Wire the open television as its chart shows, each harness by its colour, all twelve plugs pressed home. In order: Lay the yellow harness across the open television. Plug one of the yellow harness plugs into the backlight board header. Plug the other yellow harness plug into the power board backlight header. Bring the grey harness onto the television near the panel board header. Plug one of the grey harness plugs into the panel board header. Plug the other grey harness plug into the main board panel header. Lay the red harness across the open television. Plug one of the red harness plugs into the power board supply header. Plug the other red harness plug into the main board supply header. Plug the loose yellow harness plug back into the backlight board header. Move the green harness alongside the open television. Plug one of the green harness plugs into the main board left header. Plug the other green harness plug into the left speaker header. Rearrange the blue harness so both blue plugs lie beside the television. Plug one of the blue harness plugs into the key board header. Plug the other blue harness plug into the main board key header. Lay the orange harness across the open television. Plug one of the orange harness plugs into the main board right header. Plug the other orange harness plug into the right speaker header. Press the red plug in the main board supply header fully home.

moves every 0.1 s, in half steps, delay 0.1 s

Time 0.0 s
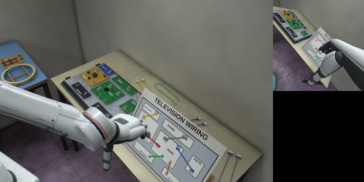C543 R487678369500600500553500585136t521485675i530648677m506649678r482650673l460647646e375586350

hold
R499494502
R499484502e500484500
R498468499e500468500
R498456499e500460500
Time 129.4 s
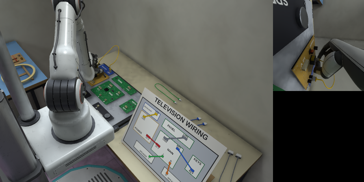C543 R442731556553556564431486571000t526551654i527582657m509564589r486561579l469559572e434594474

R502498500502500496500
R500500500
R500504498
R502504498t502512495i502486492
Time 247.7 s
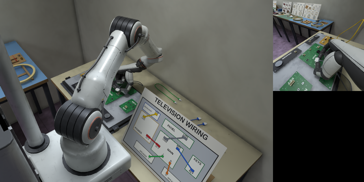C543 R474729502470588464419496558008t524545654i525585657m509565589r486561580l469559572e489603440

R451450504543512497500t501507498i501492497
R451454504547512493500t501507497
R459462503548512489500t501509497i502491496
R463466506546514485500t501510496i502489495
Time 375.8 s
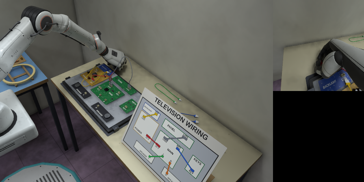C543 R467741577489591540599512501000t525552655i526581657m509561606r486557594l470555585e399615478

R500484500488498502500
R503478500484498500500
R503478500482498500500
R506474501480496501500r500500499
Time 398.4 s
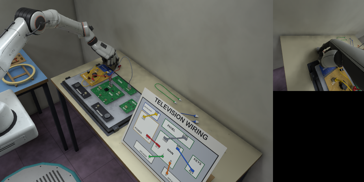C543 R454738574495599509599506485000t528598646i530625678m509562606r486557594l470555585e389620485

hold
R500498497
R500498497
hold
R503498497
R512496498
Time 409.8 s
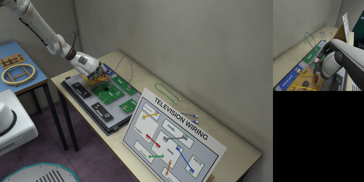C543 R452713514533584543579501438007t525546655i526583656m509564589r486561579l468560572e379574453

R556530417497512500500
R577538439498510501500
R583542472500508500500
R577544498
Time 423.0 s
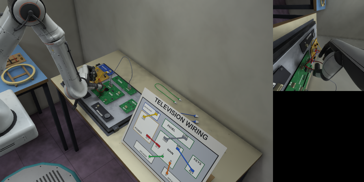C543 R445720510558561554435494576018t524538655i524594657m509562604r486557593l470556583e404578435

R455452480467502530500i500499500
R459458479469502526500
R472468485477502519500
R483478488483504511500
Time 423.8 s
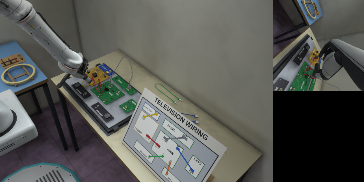C543 R433709504542584533438500579017t524539655i524594657m509562605r486557594l469555584e385565427

hold
R504500505503510503500t500502500i500497500
R509502514505522506500t500502499i500497499r500500499
R515500524508536509500t501511496i502489495m500500497r500500497l501501498
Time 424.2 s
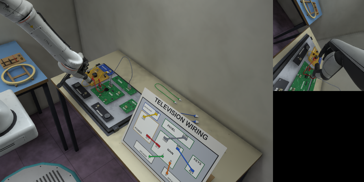C543 R434710505542585532443498582016t524540655i524593657m509562605r486557594l469555584e386566428

R520498530512546511500t500503500i500497500m500500501r500499500l501500500
R523496530513550513500t500506498i501493498m500500499r500500499l501500499
R524496529513552513500t499496502i499503502m500500502r500500501l500500502
R524496529514552514500t500498501l500500501
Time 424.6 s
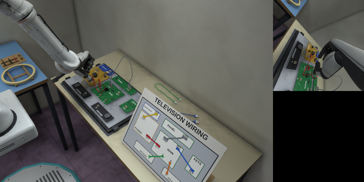C543 R438710511543587525470488595007t525546653i525587656m509561604r486557593l470555584e385566431

R523498528514550514500
R523498528515550511500
R522496523515548511500
R521496522515548511500
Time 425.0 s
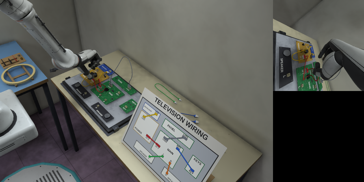C543 R444710518540590517515476596010t525544654i525589656m509562605r486557593l470555585e384568437

R522498523515548511500
R521498522516548510500
R521498522517548512500
R518498521517550512500
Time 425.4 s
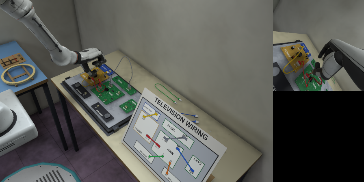C543 R448710523535593514551469580010t525544654i525589656m509562605r486557593l470555585e383570444

R518498521518550509500
R518498519518550509500
R517500517516550510500
R515500518518550509500
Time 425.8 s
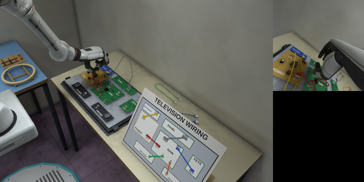C543 R452710528531594515579466550010t525544654i525589656m509562605r486557593l470555585e381574451

R514500520518552509500
R514500520518554509500
R513502518519554507500
R511504519520556509500
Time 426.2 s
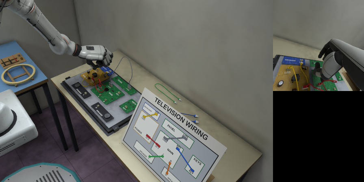C543 R455711533529594517595469510010t525544654i525589656m509562605r486557593l470555585e380579459

R508504519519558507500
R508506519519558507500
R507508520519558507500
R504510520519560507500
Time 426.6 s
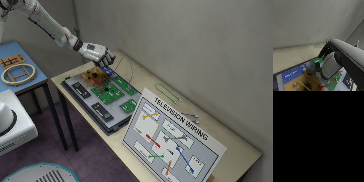C543 R457712538531593519591478464010t525544654i525589656m509562605r486557593l470555585e380587468

R500512521519560507500
R498516523519558507500
R500518521519556507500
R497528518515550506500
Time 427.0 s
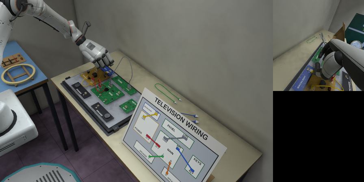C543 R458716543534592519565492425010t525544654i525589656m509562605r486557593l470555585e383599477

R496536514511538507500
R498546510507524505500
R501548502504510502500
R500542497
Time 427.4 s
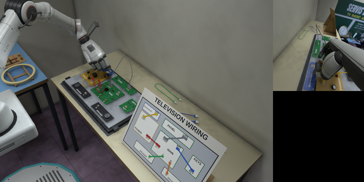C543 R457723546535592517545499411010t525544654i525589656m509562605r486557593l470555585e385609482

R500526497
R499512498
hold
hold
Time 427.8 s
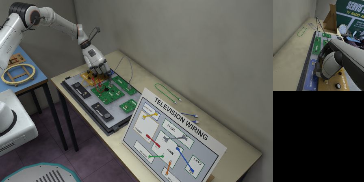C543 R457730546535592517545500410010t525544654i525589656m509562605r486557593l470555585e386613484

hold
R497502500
R493508504
R493512504
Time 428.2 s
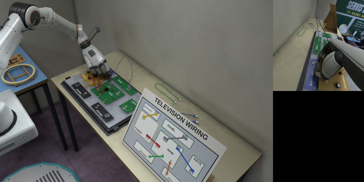C543 R456731547535592518545500411010t525544654i525589656m509562605r486557593l470555585e385614484

R496512501
hold
hold
hold
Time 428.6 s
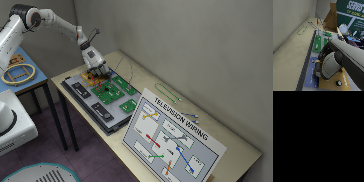C543 R456733548535592517545500411010t525544654i525589656m509562605r486557593l470555585e385615485

R500498497
R500498497500502500500
R499502498500506500500
R497504497500508500500
R497506497500506500500
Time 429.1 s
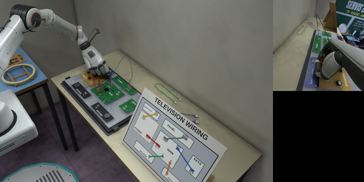C543 R456734547535592516542500409010t525544654i525589656m509562605r486557593l470555585e385617485

R499506498
R502504499
R500502497
R500502497
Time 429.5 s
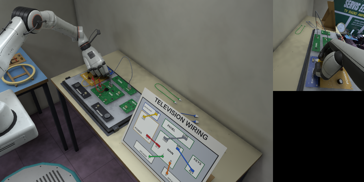C543 R456735548536592516540500408010t525544654i525589656m509562605r486557593l470555585e386619486

R500504497
R500504497
R499504496
R500498497
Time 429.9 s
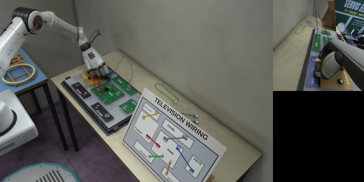C543 R456736547536592516540500409010t525544654i525589656m509562605r486557593l470555585e386619486

Rt499499501
hold
hold
hold
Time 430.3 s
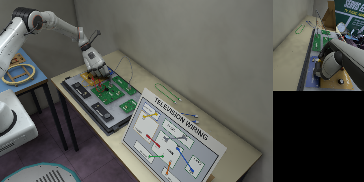C543 R456736547536592516540500409010t525544655i525589656m509562605r486557593l470555585e386619486

hold
R497498497t500505500i501496500
Ri501495500
hold
Rt499503500i500495500
Ri500495500
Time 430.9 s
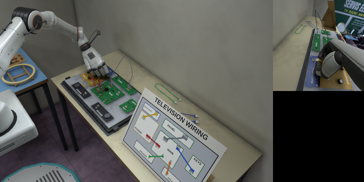C543 R455736547536592516540500409003t525548655i526585656m509561605r486557593l470555585e386619486

Rt500498500i500499500
R499500498t500501499i500497499m500500499r500500499l500500499
R499502498t501505498i501494497m500500496r500500496l501500496
Rm500500495
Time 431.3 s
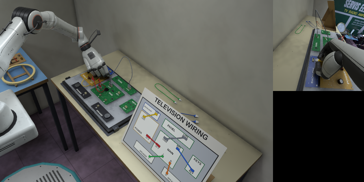C543 R455736547536592516540500409002t525548654i525583657m509561604r486557593l470555584e385619486

Rm500500495r500500496l501501496
Rt500506498i501494497m500500495r500500496l501501496
Rm500500496r500500496
Rm500500496r499501496l500501497
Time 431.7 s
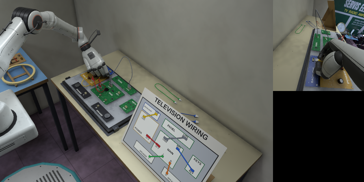C543 R455736548536592516540500409001t525549654i526582656m509562598r486557588l470556579e385619486

R499502496m500500496r499501496l500501497
Rm500500496r500501496l500501497
Rm500500496r500501496l500501497
hold
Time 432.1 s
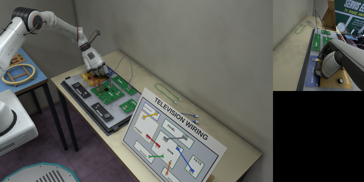C543 R455736548536592516540500409001t525549654i526582656m509562593r486558583l470558575e385619486

Rm500502498r499502498l500501498
hold
hold
R502494496m500501499r500502499l500501500
R503488497500498497500
